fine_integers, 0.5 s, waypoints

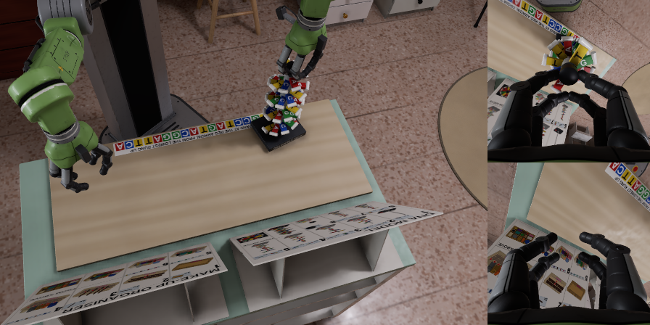R 412 -439 262, 5 0 -100, -3 100 0, 33, tips 19 -24 146, 18 24 147, -18 24 147, -18 -24 146. L 553 81 294, 0 0 -100, 5 100 0, 24, tips 19 19 146, 18 -20 146, -18 -5 141, -18 6 141. Base. Camera 907 -552 1063, -30 40 -87, 73 69 6
41233,-43908,26246,-470,30953,49,3265,1886,-2440,14623,1842,2425,14650,-1842,2405,14670,-1842,-2382,14630,55293,8132,29355,-771,-31360,57,2365,1887,1934,14613,1842,-2031,14607,-1842,-540,14128,-1842,569,14144,0,0,0

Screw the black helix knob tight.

41216,-43968,26243,-475,30954,53,3274,1890,-2447,14621,1842,2430,14645,-1842,2412,14664,-1842,-2392,14625,54174,6556,29375,-17422,-26122,-13,898,1868,6,13821,1842,581,13504,-1842,605,13507,-1842,-546,13616,6,21,0
